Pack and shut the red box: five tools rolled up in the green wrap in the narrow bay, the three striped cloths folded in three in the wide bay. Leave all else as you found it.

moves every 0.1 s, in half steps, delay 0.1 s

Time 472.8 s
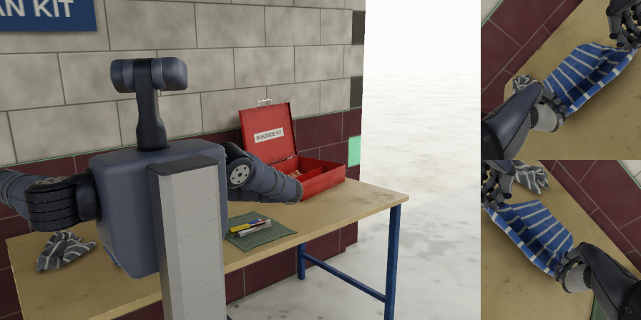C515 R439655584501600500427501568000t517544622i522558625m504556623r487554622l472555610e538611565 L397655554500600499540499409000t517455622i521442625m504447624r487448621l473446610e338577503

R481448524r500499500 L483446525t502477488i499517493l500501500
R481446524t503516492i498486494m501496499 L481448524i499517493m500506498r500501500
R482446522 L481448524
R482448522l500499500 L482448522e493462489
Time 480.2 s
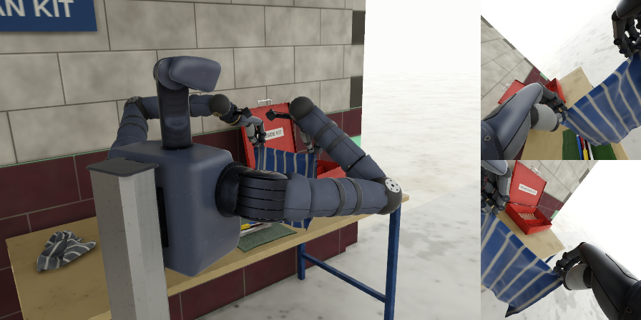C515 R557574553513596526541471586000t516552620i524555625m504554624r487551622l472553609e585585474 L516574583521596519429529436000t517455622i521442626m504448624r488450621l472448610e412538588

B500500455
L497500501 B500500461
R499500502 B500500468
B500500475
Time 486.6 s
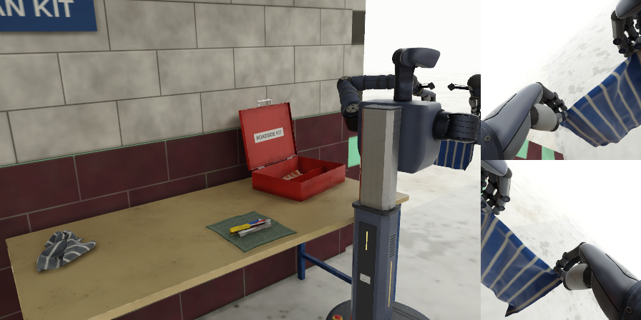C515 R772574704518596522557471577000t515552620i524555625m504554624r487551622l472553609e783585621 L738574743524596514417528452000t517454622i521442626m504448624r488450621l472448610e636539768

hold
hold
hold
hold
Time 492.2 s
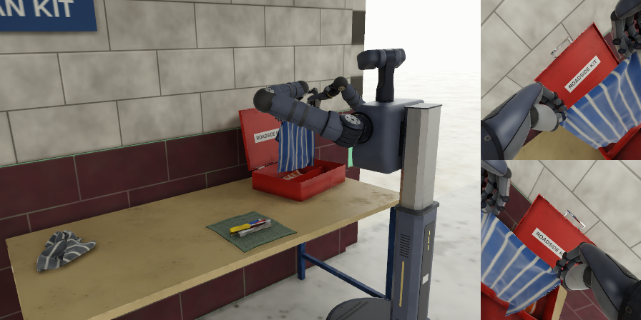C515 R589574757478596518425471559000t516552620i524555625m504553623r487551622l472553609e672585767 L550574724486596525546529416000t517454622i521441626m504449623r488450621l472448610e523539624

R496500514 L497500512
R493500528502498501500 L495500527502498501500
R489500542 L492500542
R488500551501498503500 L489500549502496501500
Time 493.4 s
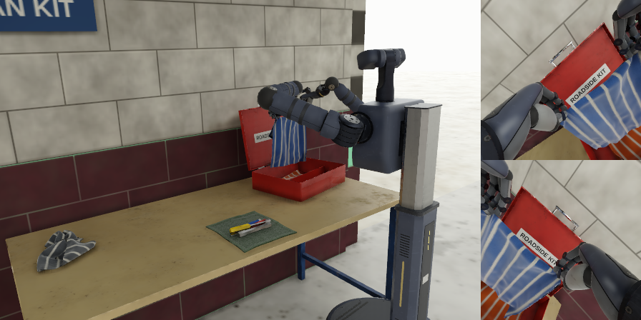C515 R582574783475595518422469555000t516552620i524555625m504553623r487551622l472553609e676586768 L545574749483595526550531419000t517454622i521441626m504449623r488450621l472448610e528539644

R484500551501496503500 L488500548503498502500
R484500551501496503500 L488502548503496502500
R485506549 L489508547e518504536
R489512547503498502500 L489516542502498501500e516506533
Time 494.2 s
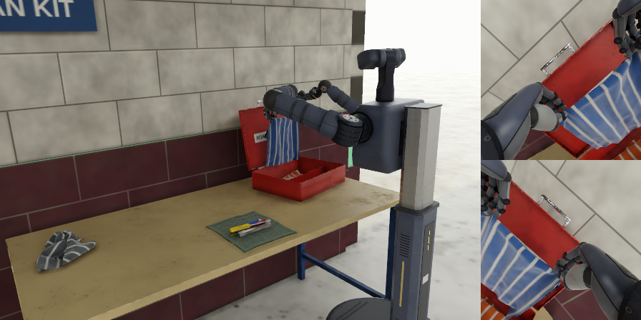C515 R576579804472594519421466551000t516552620i524555625m504553623r487551622l472553609e673587767 L540579769481594528552534422000t517454622i521441626m504449623r488450621l472448610e534543659

R492546521 L495544520
R495548516 L496544514
R498544508 L498542508e502514508
R498540503 L498538503e500514504
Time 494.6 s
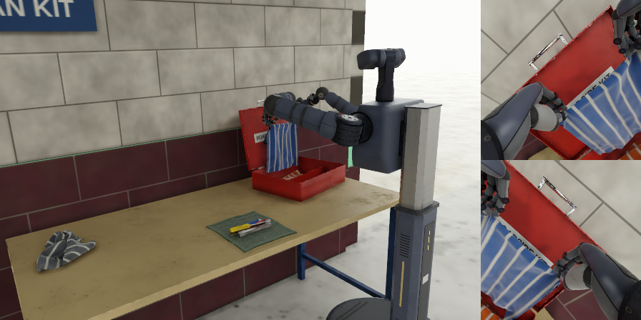C515 R574589810472594519421466551000t516552620i524555625m504553623r487551622l472553609e673591766 L538589773481594528552534422000t517454622i521441626m504449623r488450621l472448610e534549663

R500530500 L500528500e498514503
R500520500 L501520498
R501510498 L501510498
R501504498
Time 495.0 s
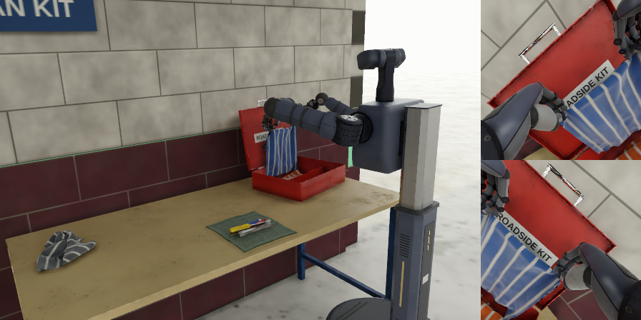C515 R574595810471594519421466551000t516552620i524555625m504553623r487551622l472553609e674595765 L538596774481594528552534422000t517454622i521441626m504449623r488450621l472448610e534552664

hold
hold
hold
hold
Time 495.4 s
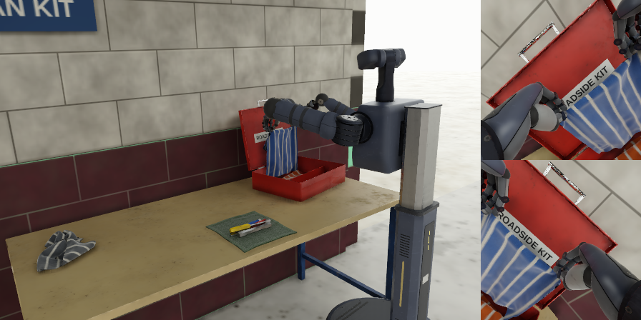C515 R574596810472594519421466551000t516552620i524555625m504553623r487551622l472553609e674595765 L538596774481594528552534422000t517454622i521441626m504449623r488450621l472448610e534552664

hold
hold
L500500500
hold
hold
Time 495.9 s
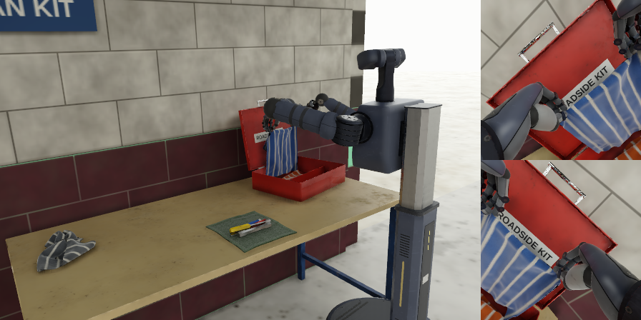C515 R574596810472594519421466551000t516552620i524555625m504553623r487551622l472553609e674595765 L538596774481594528552534422000t517454622i521441626m504449623r488450621l472448610e534552664

hold
hold
R500508500 L500508500
R499516502 L497516501
R497524501 L496524500
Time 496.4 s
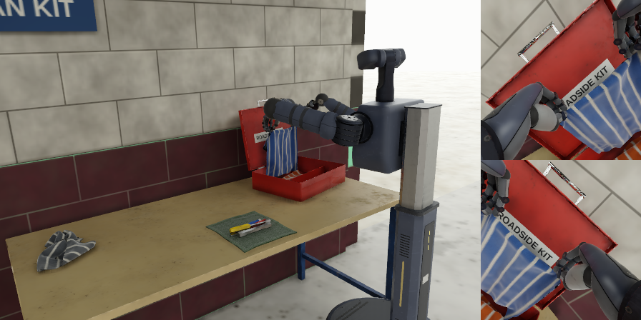C515 R574597810471594519421466551000t516552620i524555625m504553623r487551622l472553609e674595765 L538597774481594528552534422000t517454622i521441626m504449623r488450621l472448610e534552664

R494526499 L495528497
R488524488 L490524489
R486518480 L486516480
R488512474 L488512474
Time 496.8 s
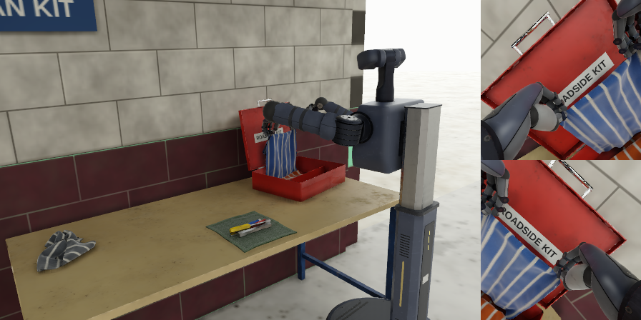C515 R572602809472594519421466551000t516552620i524555625m504553623r487551622l472553609e674598764 L537602773481594528552534422000t517454622i521441626m504449623r488450621l472448610e533555663

R491510472 L491512472
R499514471e510508499 L497514470e487498478
R505514473 L505514473
R512514477498500499500 L510512476
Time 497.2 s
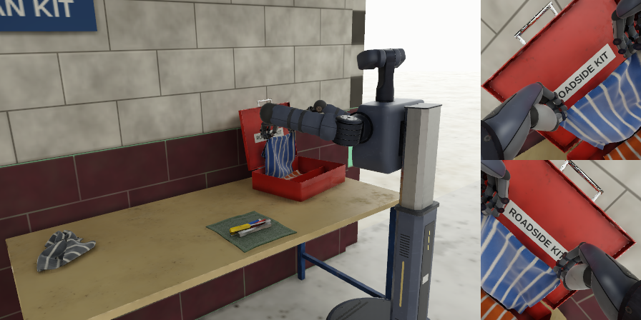C515 R570605803471594519421466551000t516552620i524555625m504553623r487551622l472553609e675600763 L534605767481594529552534422000t517454622i521441626m504449623r488450621l472448610e530556658

R516516477 L516516477498500499500
R519516479498500499500 L518516478497500498500
R519516479498500499500 L521516480
R519516479 L521516480498500499500
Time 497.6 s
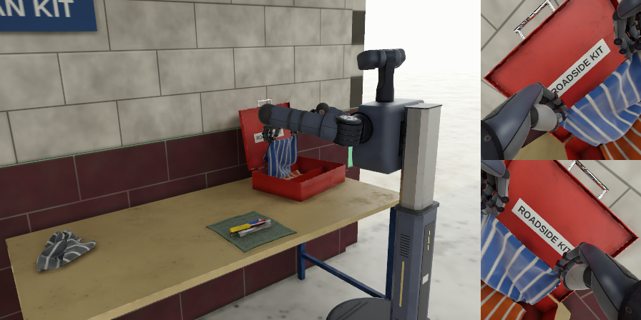C515 R573608798472594518421466552000t516552620i524555625m504553623r487551622l472553609e679603763 L537608762481594528552533422000t517454622i521441626m504449623r488450621l472448610e528557655

R520518482499500497500 L520518482498500499500
R520518482 L517518482
R518520481499500497500 L519520483498500499500e500500500
R519520483497500498500 L520522482497500498500
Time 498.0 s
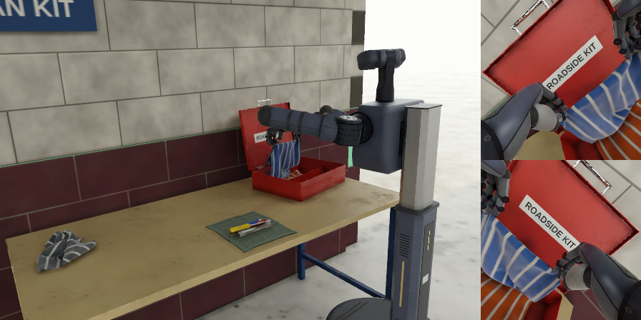C515 R578612794473595518421468552000t516552620i524555625m504553623r487551622l472553609e684605762 L542612758482595527552532421000t517454622i521441626m504449623r488450621l472448610e527559654

R519520483 L520520482
R517520482 L517520482
R517520482499500497500 L517520482498500499500
R518520481 L518520481
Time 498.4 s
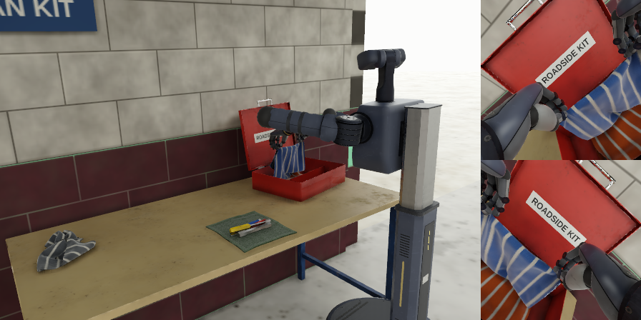C515 R582617790474595517421469552000t516552620i524555625m504553623r487551622l472553609e688608761 L546617754482595526553531421000t517454622i521441626m504449623r488450621l472448610e527560654

R518520481 L519520483498500499500
R519522483498500499500 L519522483
R518522485498500496500 L519522483498500496500
R516522484 L517522482
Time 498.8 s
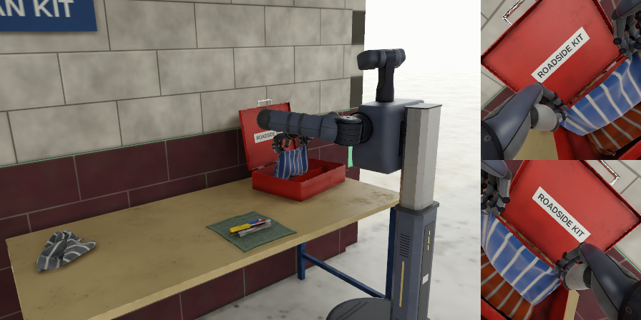C515 R586621786475596516420470552000t516552620i524555625m504553623r487551622l472553609e693610759 L550621750483596524553530421000t517454622i521441626m504449623r488450621l472448610e526562654

R517522482 L516522484498500499500e501506503
R517522482498500499500 L516522484498500499500e501504503
R516522484498500496500 L519522483497500498500e501508503
R518522485 L519522483e501510503
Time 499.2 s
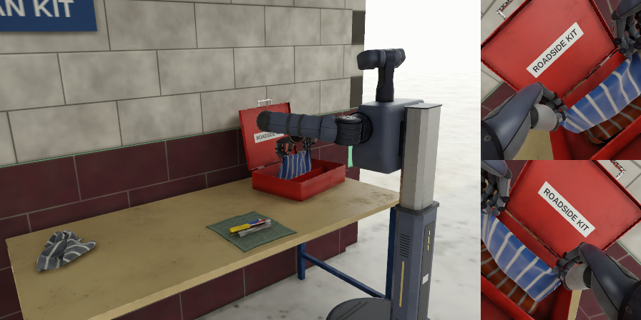C515 R590626783477596515420472553000t516552620i524555625m504553623r487551622l472553609e697611757 L554626747485596523554528420000t517454622i521441626m504449623r488450621l472448610e526564654

R516522484 L516522484498500499500e501510503
R515520486498500499500 L515520486498500499500
R513516487 L514516488
R511512490499500497500 L511512490498500499500
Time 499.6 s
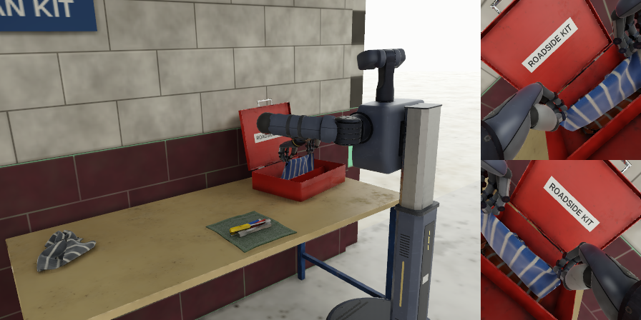C515 R593631779478597514419474553000t516552620i524555625m504553623r487551622l472553609e701613756 L557631743486597521554526420000t517454622i521442626m504449623r488450621l472448610e526567655

R507510492 L506510494
L502506497
hold
hold
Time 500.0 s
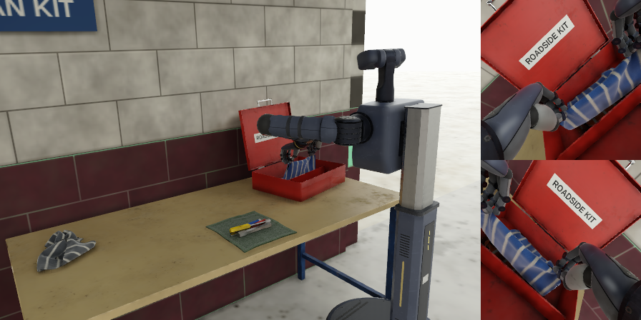C515 R595633778480597514419475553000t516552620i524555625m504553623r487551622l472553609e703613755 L559633742486597521554525420000t517454622i521442626m504449623r488450621l472448610e526568655

hold
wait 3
R495504504498500499500 L495504504498500499500
R489510510498500496500 L489508510497500498500
R485514514496500495500 L484512516495500497500
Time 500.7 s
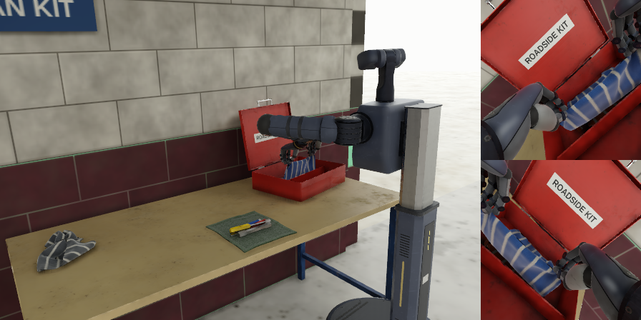C515 R594634778480597513419476553000t516552620i524555625m504553623r487551622l472553609e702613755 L558634742487597520554524419000t517454622i521442626m504449623r488450621l472448610e526568655

R482514519496500495500 L482516519493500496500
R481514521497500493500 L481516521494500494500
R480512523497500493500 L481514521496500495500e503502507
R479514520498500496500 L481512521497500498500e506500510
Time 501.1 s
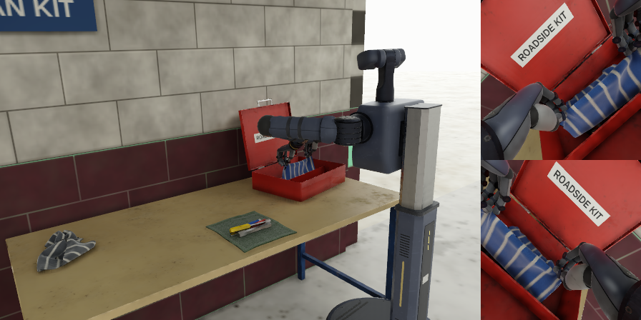C515 R590637783485598510418482554000t516552620i524555625m504553623r487551622l472553609e697614756 L554637746490598515555518418000t517454622i521442626m504449623r488450621l472448610e527569656

R479514520498500496500 L481512521495500497500e505502512
R481516521498500496500 L481516521495500497500e506506510
R481516521498500496500 L481518521497500498500e506506510
R483518518498500496500 L483520518497500498500
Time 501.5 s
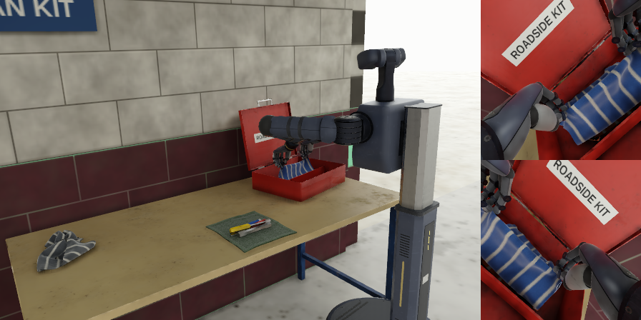C515 R586641787488599508417485554000t516552620i524555625m504553623r487551622l472553609e691613757 L550641751492599512555514418000t517454622i521442626m504449623r488450621l472448610e528570658

R483520518 L483518518
R483520518499500497500 L483518518498500499500
R483520518498500496500 L483520518497500498500
R483520518 L484522519
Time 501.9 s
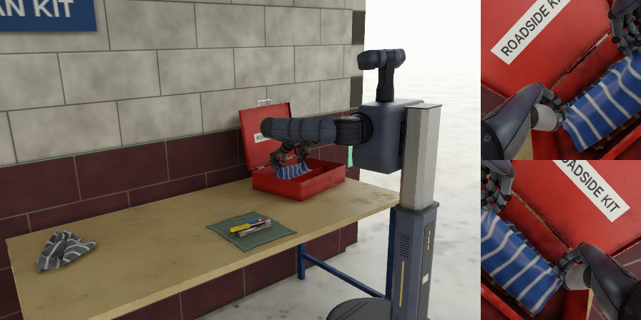C515 R582645791490599506417488554000t516552620i524555625m504553623r487551622l472553609e685614757 L546645755493599510555512418000t517454622i521442626m504449623r488450621l472448610e530572660

R484522519499500497500 L483522518498500499500
R485522517 L485522514
R486524515 L487524513
R486524512 L486524515
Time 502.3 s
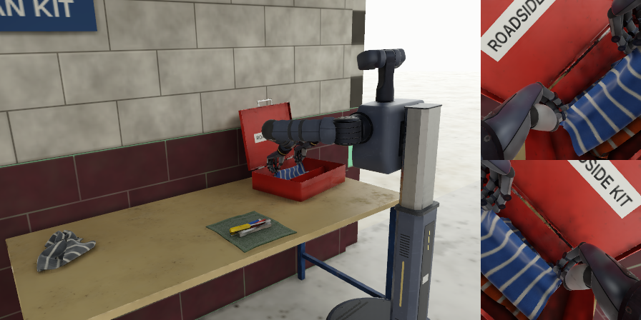C515 R579650795492600505417490554000t516552620i524555625m504553623r487551622l472553609e680614757 L543650759494600508555510417000t517454622i521442626m504449623r488450621l472448610e531575663

R487524513 L486524515
R486524515 L487524513e510510511
R487526513 L487524513
R489524510 L489524510
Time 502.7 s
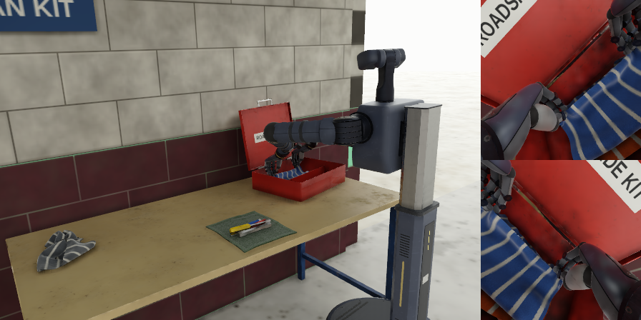C515 R576655798492600505417490554000t516552620i524555625m504553623r487551622l472553609e676615756 L540655762494599508555510417000t517454622i521442626m504449623r488450621l472448610e534579665

R491522507 L491522507
R494516506 L494516506
R498510503 L496512502
R499504502 L499506502
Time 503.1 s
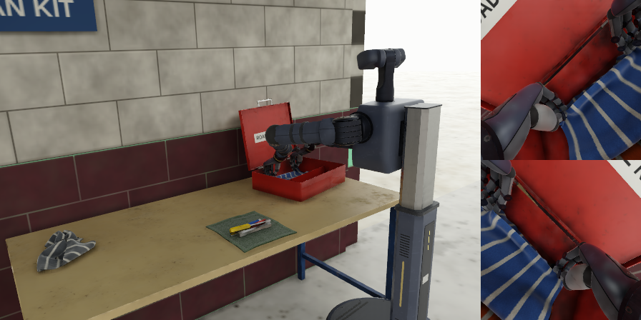C515 R574660800492600505417490554000t516552620i524555625m504553623r487551622l472553609e673616755 L538660763494599508555510417000t517454622i521442626m504449623r488450621l472448610e535582667

R500502500
hold
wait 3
L498498499
hold
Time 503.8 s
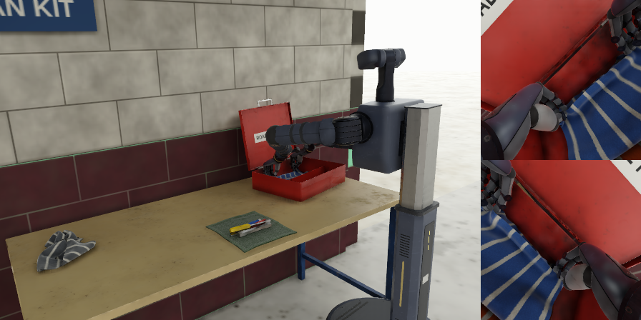C515 R574660800492600506417490554000t516552620i524555625m504553623r487551622l472553609e673616755 L538660764494599508555510417000t517454622i521442626m504449623r488450621l472448610e536583667

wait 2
Rt502513493i496487495m500497499r500501500l500501500 Lt502480490i499517493m501503499r500499500l500499500
Rt500499499i497495497m500503500r500506500l500506500 Lt500494496i499508496m500497500r500493501l500495500
Rt499483504i498504500m500509502r500510500l500509500 Lt498510502i499498499m500490502r500487501l500491500
Rt499478504i500508500m500512502r500507499l500510500 Lt498517503i499494500m500488502r500490500l500490500
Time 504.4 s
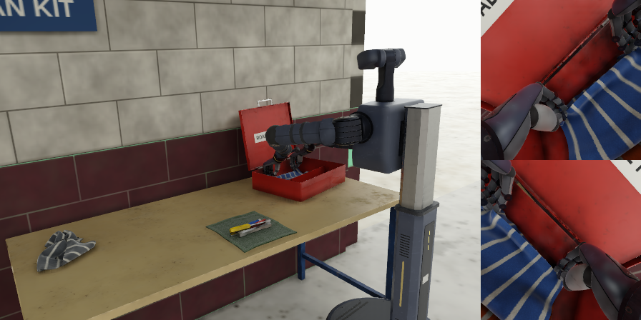C515 R574660800492600506417490554000t515550620i522556625m504554623r487555622l472557609e673616755 L538660764494599508555510417000t517454622i521441625m504447623r487446622l472445610e536582667

Ri500508501r500508500 Lt498518503m500489502r500492499l501494499
Rl501505500 Lt499510501i500496500m500495500l500494500
Rt500497501i499502500 Lt500503500m500499500
Lt500499500
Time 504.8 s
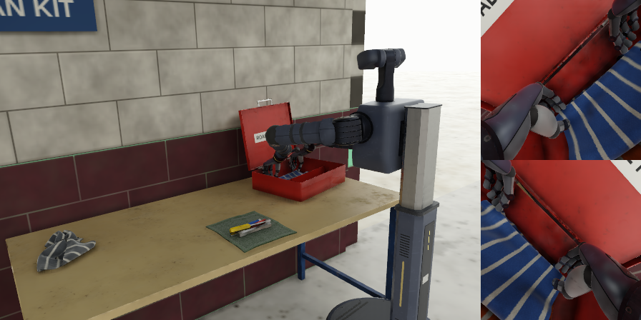C515 R574660800492600506417490554019t515530624i522564626m504564625r487564622l473566609e673616755 L538660764494599508555510417021t515472625i521436625m504435625r487436621l473435609e536582667

hold
hold
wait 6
R501484498t500499500i500501500m500501500r500501500l500501500 L501484498t500501500i500499500m500499500r500499500l500498500
R502468497t500497500i500503500m500504500r500504500l500504500 L502468497t500504500i500496500m500496500r500496500l500496500
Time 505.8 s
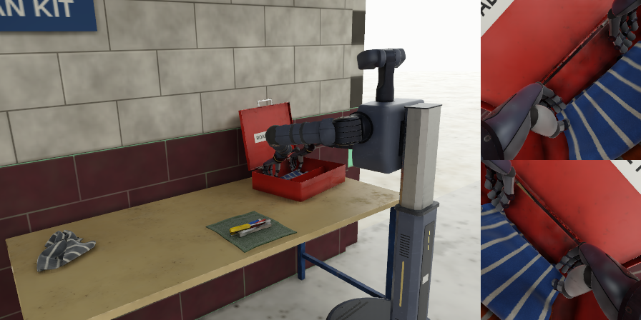C515 R574660800492600505417490554021t515529625i521565625m504564625r487565622l473567609e673616755 L538660763494599508555510417020t515471625i521436625m504435625r487435621l472434610e536582667

R505452496t500495500i500504500m500505500r500505500l500505500 L505454496t500505500i500495500m500496500r500495500l500495500
R510448492e514480515 L510446492m500497500e489462491
R514446488i500502500 L513442487e487456487
R517446482 L517446482
